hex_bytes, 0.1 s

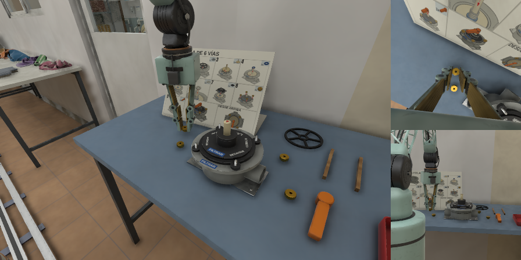R -61 357 596, 0 100 0, 97 0 -24, 22. Base. Camera 406, -3 54 84, 100 6 0

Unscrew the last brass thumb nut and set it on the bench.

80580180B80780480FEE1800800800
